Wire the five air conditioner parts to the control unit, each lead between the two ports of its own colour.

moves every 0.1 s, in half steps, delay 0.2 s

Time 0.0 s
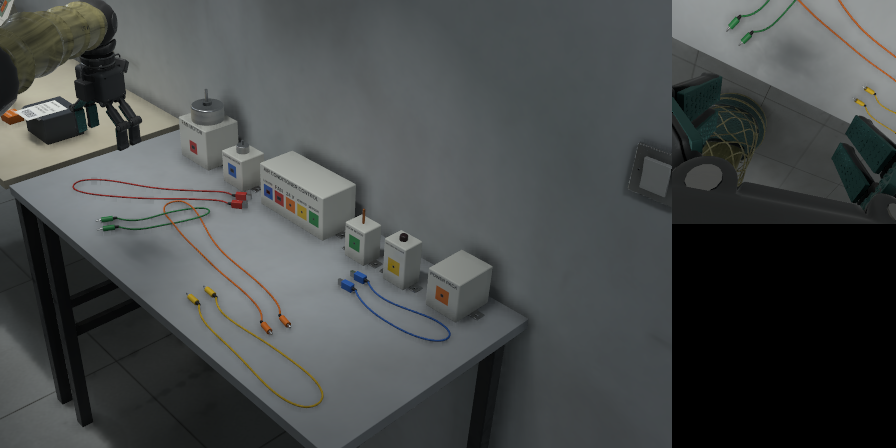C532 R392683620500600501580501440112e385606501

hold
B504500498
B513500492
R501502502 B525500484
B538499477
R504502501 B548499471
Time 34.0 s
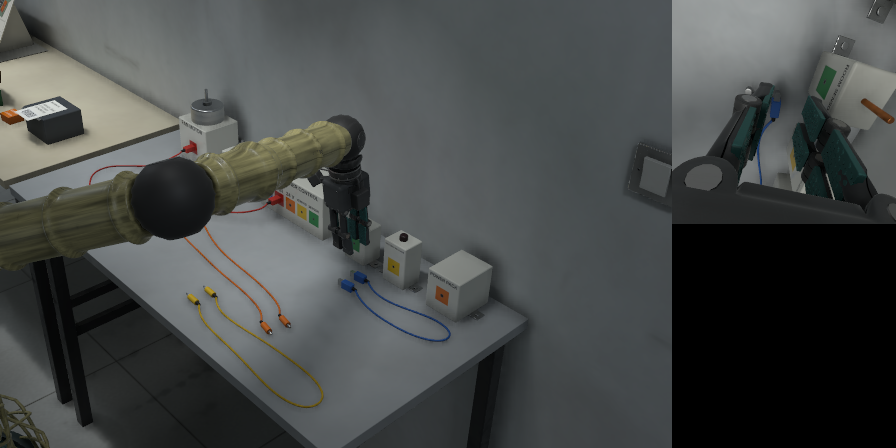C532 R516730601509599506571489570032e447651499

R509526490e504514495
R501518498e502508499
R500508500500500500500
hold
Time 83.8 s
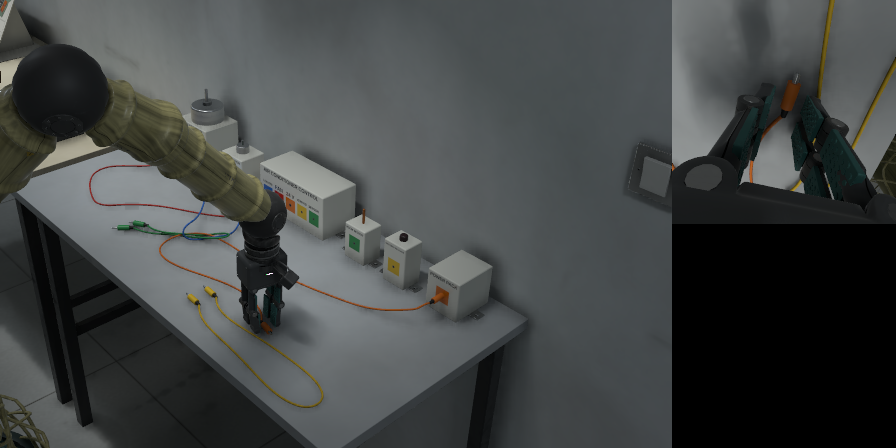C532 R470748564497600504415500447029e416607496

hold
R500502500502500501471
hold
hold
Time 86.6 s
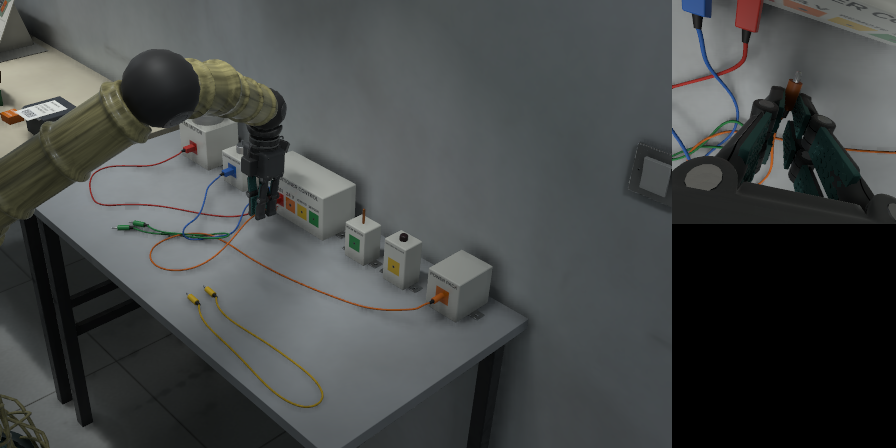C532 R465736644496600496568500427011e438625543

R510518509500500500500
R505508504
R500502500
hold
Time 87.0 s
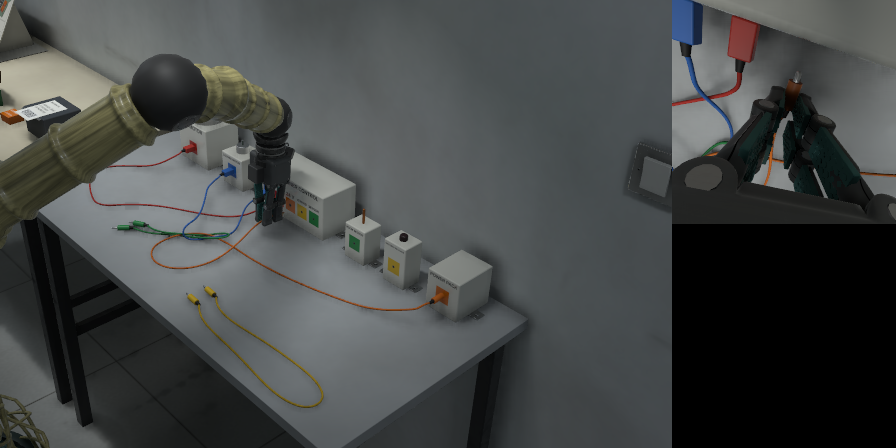C532 R468741646496600496568500427011e439628546

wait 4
R498500499
hold
hold
hold
R501494504e504506501
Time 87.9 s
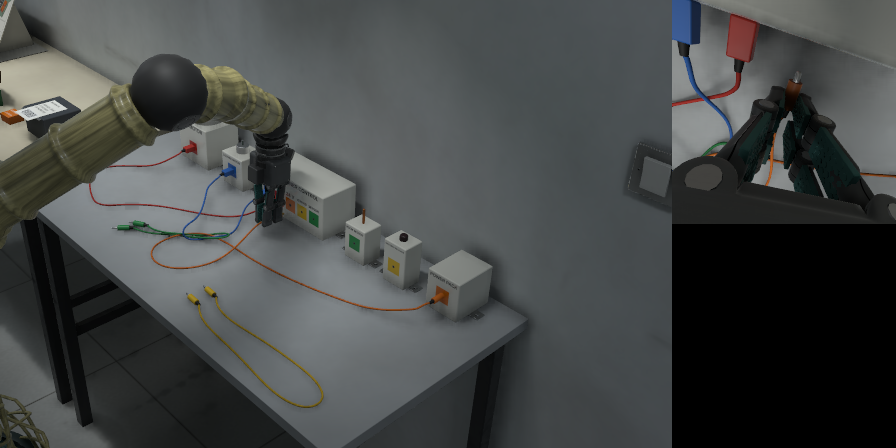C532 R468741646496600496568500427011e439628546

R503490511
R507490519498500501500
R512492522
R515494521
R516496517
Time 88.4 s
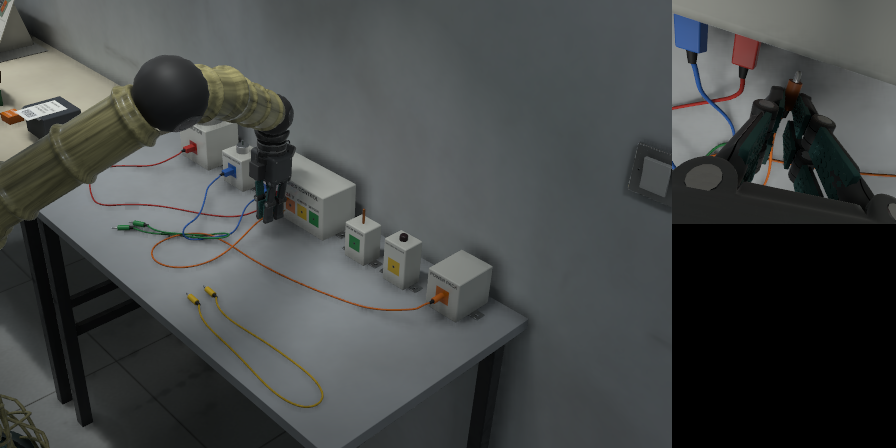C532 R469739649495600495568500427011e439629549

R513498514
R510500509500500500500
R507500506
hold
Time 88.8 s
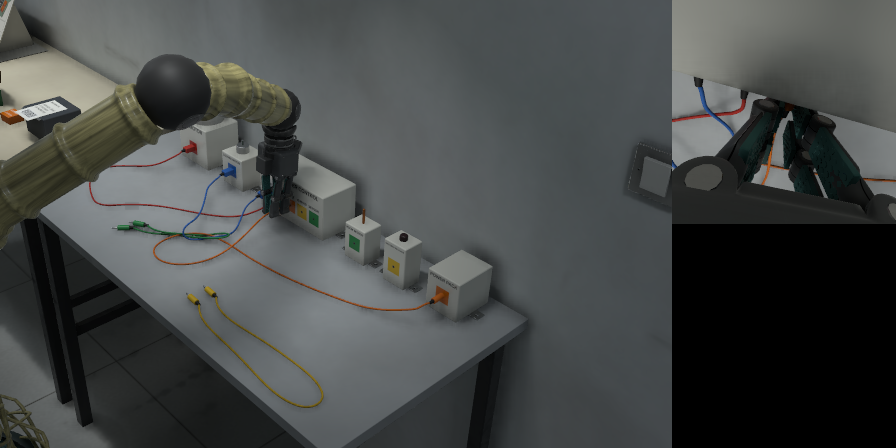C532 R472738651495600495568500427011e439630552

hold
R508500509
R513500512
R515500515
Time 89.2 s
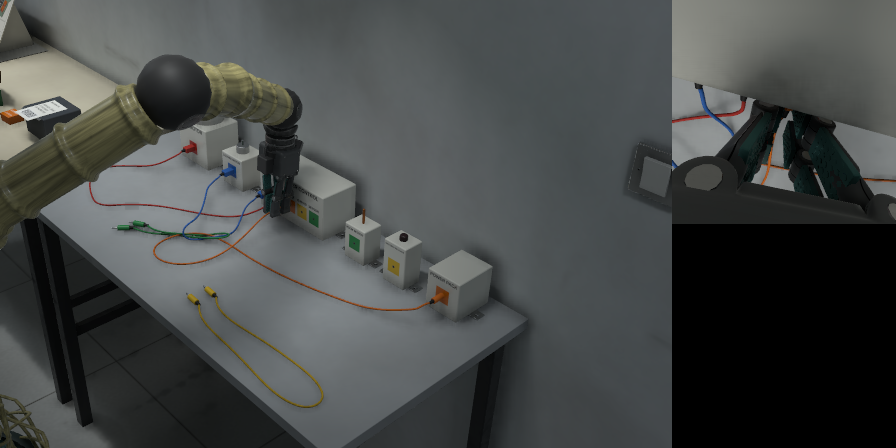C532 R472738652494600494568500427011e440630552

R516502517
R513500512
R511500512
hold
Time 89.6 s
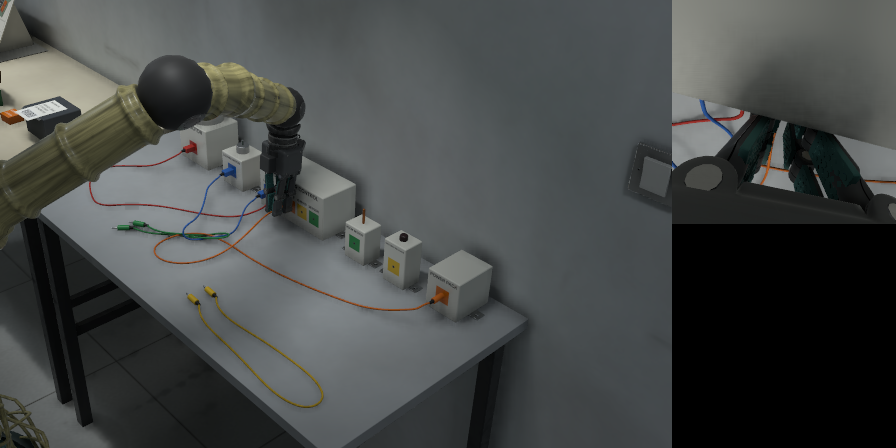C532 R473738653494600494568500427011e440631554

hold
R505500505
R498500499e502498486
hold
R498500499
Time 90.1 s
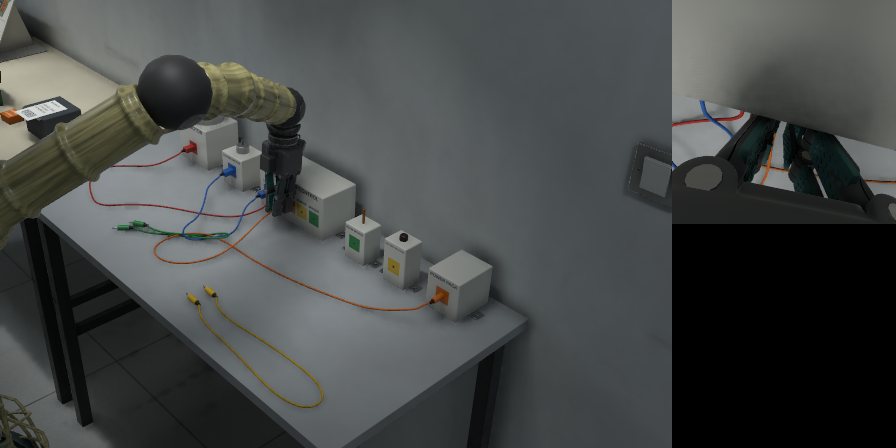C532 R473738653495600494568499427011e440631553

hold
hold
R498498499500500500512
hold
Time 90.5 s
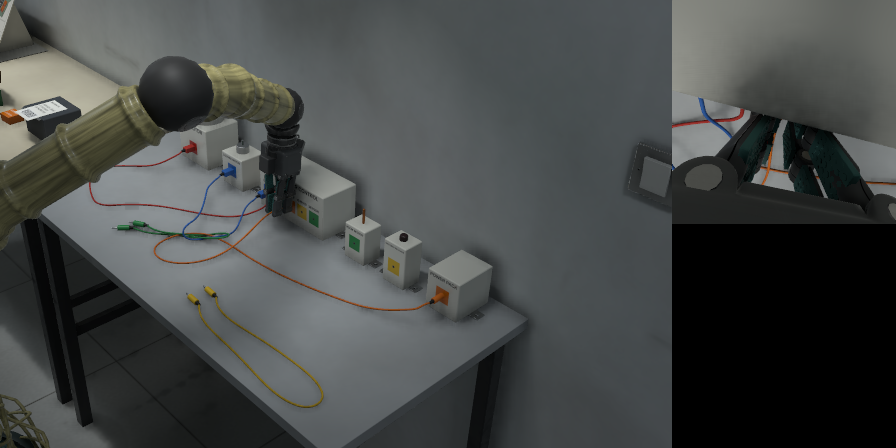C532 R473739653495600495568500427011e440631552

hold
hold
R498496499
R496488499
R491476495500496500500
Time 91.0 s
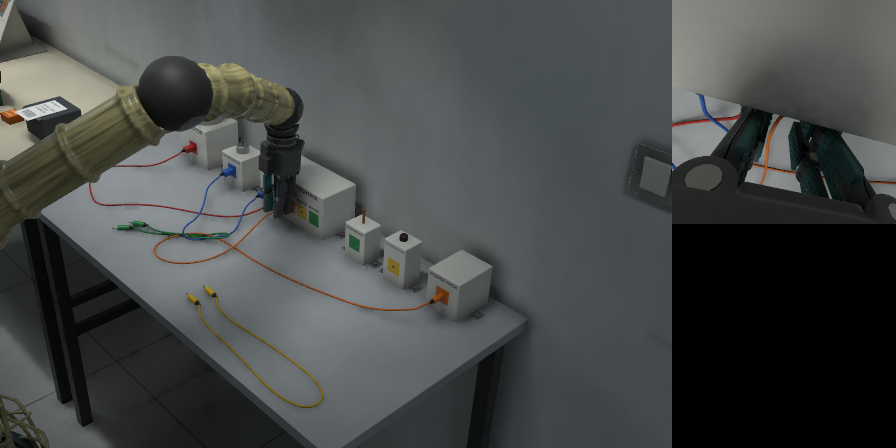C532 R473738652495600495568500427023e440631552

R481466493500488500500
R465470490499474502500
R447482489498456501500e498490479
R435496488498440501500e500496479
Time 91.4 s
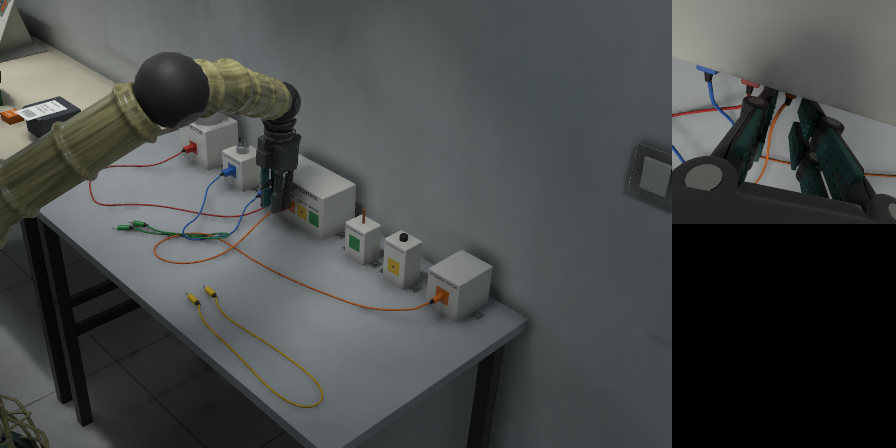C532 R470733651495600495573500431023e438627549

R427504487498432501500e501498482
R420506488498428501500e502500484
R420506490498426501500e501500488
R420508488497426503500e500500492
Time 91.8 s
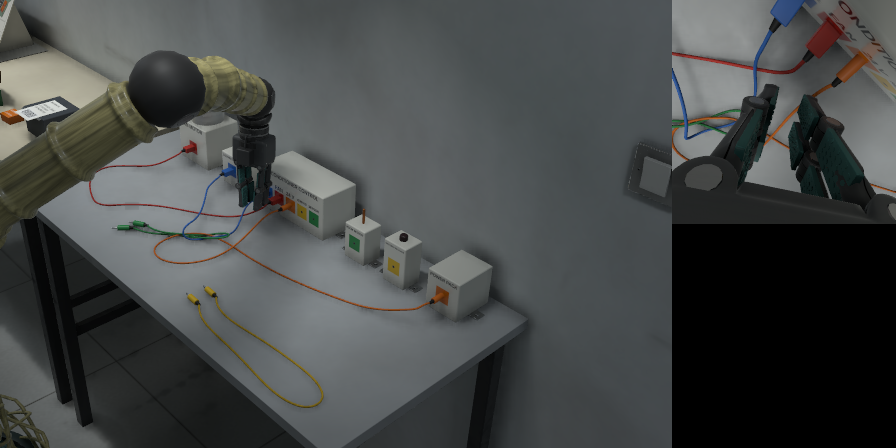C532 R455732648498600491596499471023e438626545

R420508488497428503500e500500494
R422508488498428501500e499500496
R422508488498428499500e501500496
R422508488498426499503e501500498
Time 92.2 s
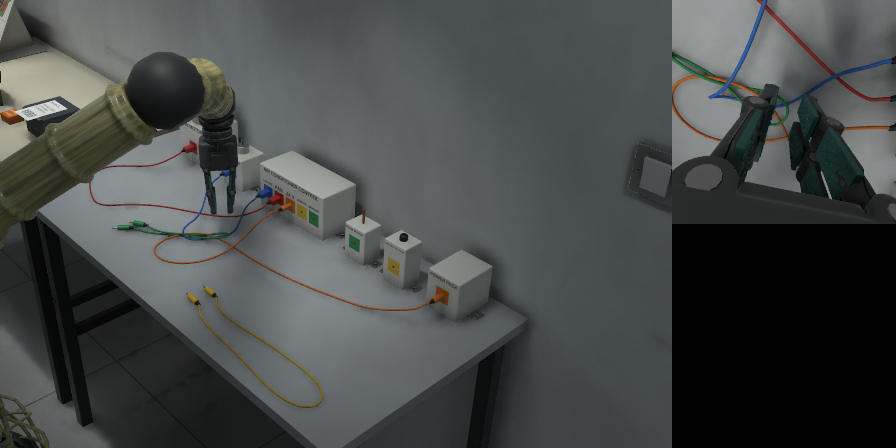C532 R437734646503599490596500527023e438626543

R422508488498426499500e502502501
R424508489496430499500e501502502
R428506490498434499500e501502504
R440506491498444501500e501502504
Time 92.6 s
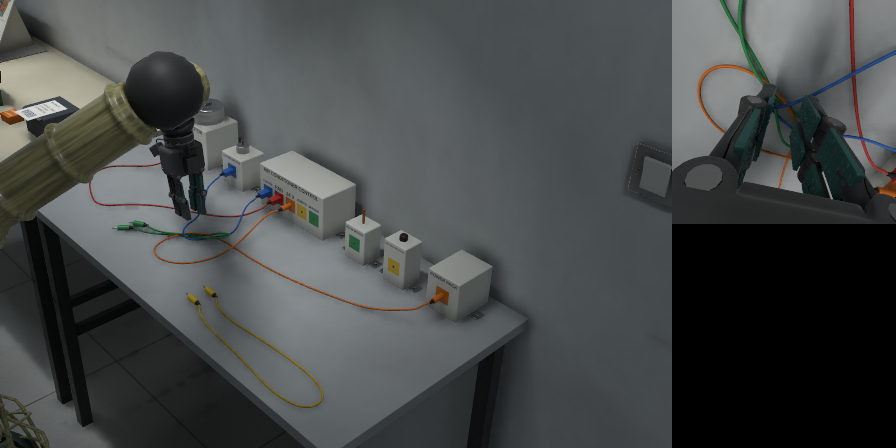C532 R420736643510599492567499574026e438626543

R459504492498462501500e499500502
R476502495500478500500e500502500
R492500500
hold
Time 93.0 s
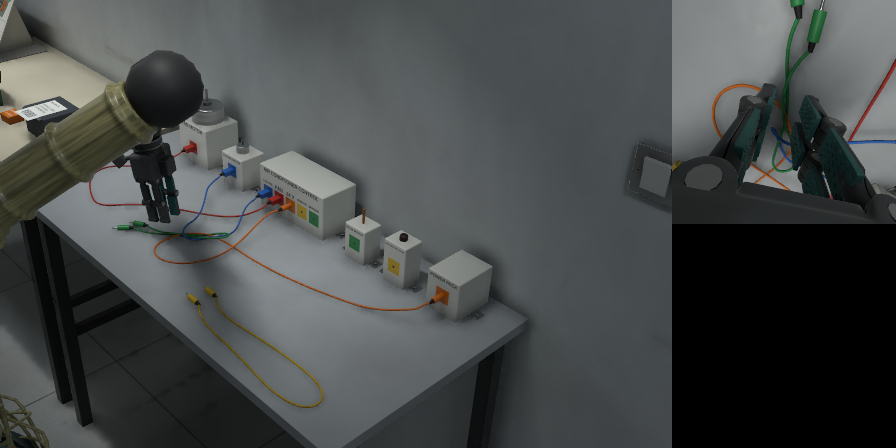C532 R409737642513599495535500594026e438626544

hold
hold
R500510500500500500497
R502522501
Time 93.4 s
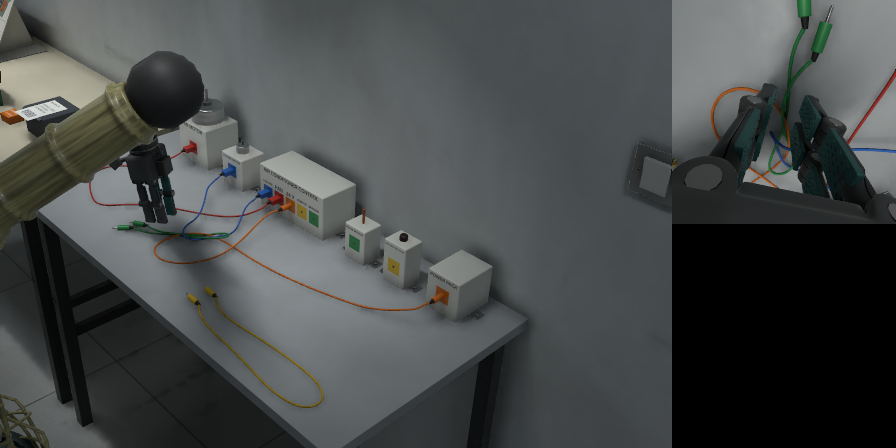C532 R408737642513599495534500594026e438626544

R504534499500500500491
R504542499
R502534499
R502522501e509516507
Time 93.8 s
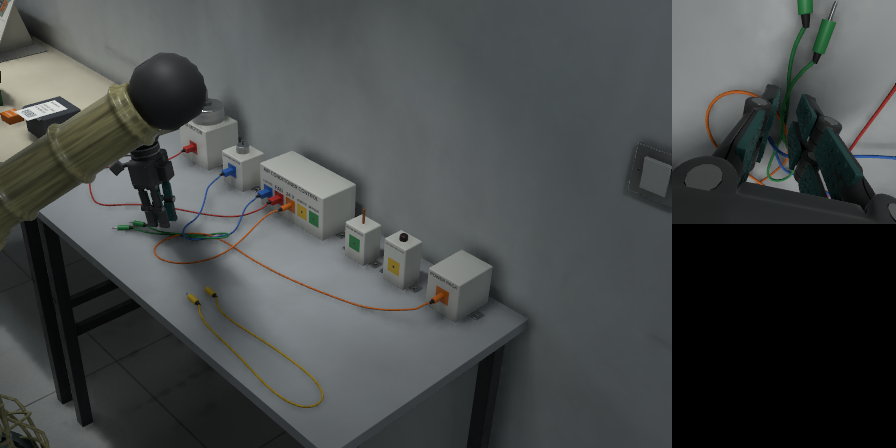C532 R409743642513599495534500594017e439628547

R500512500e508512502
R501508498
R500502500
hold
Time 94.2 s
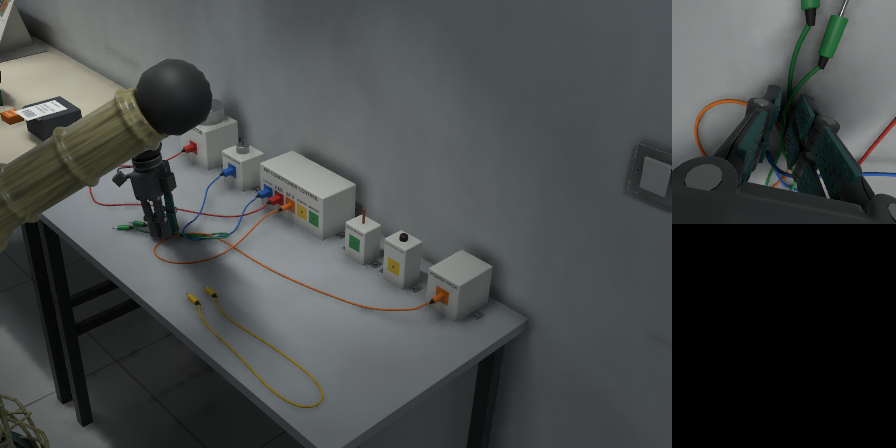C532 R410748641513599495534500594017e440631548

R500500500500500500483
hold
hold
hold
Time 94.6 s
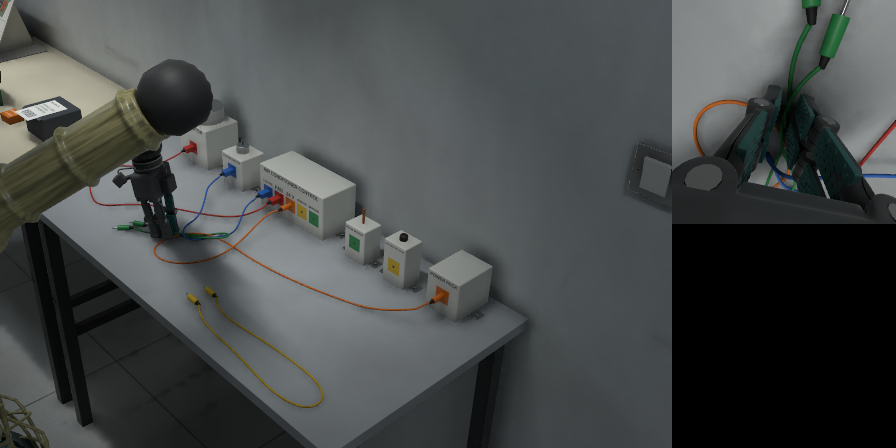C532 R410748641513599496534500594007e440631547

hold
hold
R503494505
R507488510
R513486518
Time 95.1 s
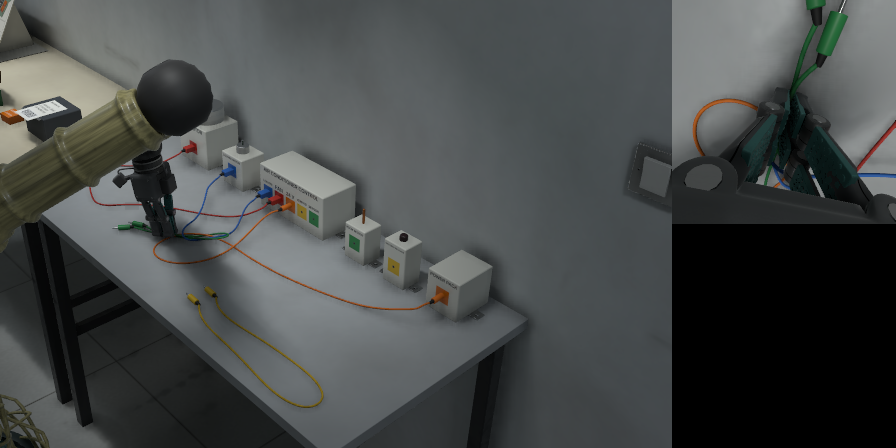C532 R410748641513599495534500594003e440630548

R518490526
R518498526
R512504518500500500516
R506504508
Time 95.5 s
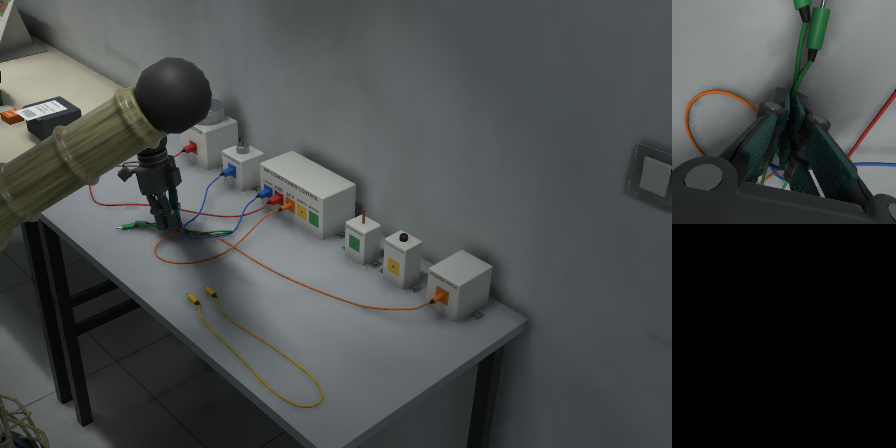C532 R413745646513599495534500594003e440630550

hold
hold
R500498500500500500503
R500490500
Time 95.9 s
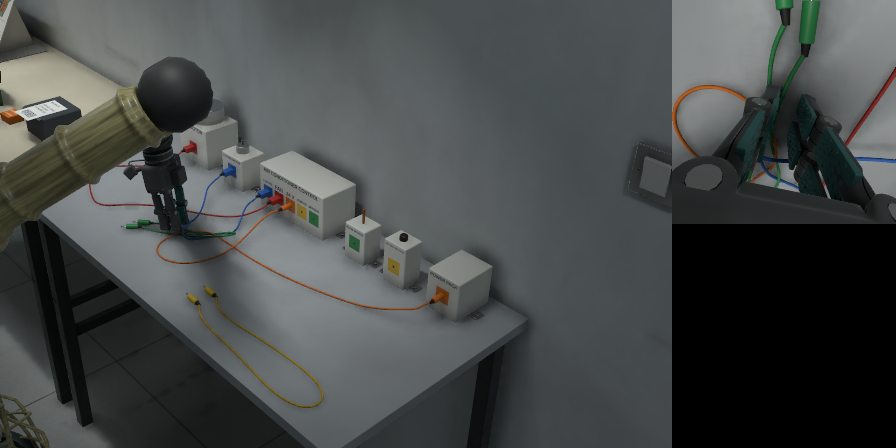C532 R414746647513599495534500594019e440631551

R500478500500500500505e499496489
R499462502e496490484
R500452500e492484483
R498458499
